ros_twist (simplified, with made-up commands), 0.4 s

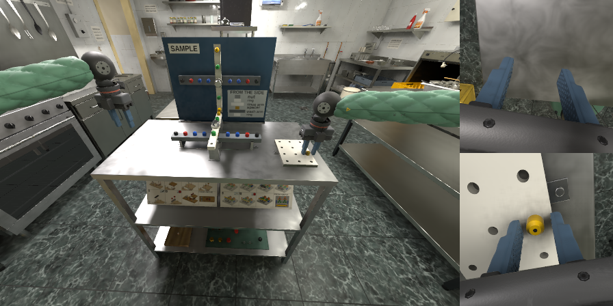R 688 -339 30, 0 0 -100, -3 -100 0, 32. L 724 441 142, 0 0 -100, -14 -99 0, 50. Camera 148 1 430, 80 1 -60, 1 -100 0

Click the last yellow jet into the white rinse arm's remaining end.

right_twist: {linear: {x: 0.001, y: 0.001, z: 0.002}, angular: {x: 0.00, y: 0.00, z: 0.00}}
right_gripper: {position: 0.000}
left_twist: {linear: {x: 0.000, y: 0.000, z: 0.000}, angular: {x: 0.00, y: 0.00, z: 0.00}}
left_gripper: {position: 0.050}
